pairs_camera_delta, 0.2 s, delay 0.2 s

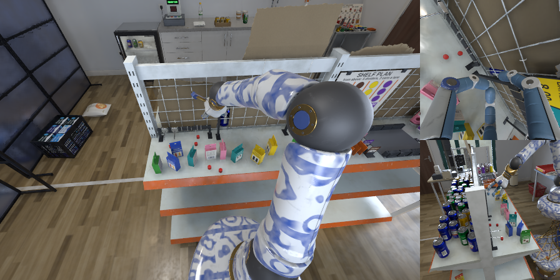R 13 -129 763, -9 4 100, 80 -59 9, 15, tips 0 -10 133, 23 13 147, -9 6 132. Base. Camera 682, 0 -68 -73

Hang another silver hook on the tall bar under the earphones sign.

position x=-105 y=+29 z=+42 rotation rx=-4.3 ry=+0.4 rz=-0.2 grip=+1 thumb thumb_x=+0 thumb_y=+0 thumb_z=+0 index index_x=+0 index_y=+0 index_z=+0 middle middle_x=+0 middle_y=+0 middle_z=+0 | base forward=+0 left=+0 turn_left=+0.0
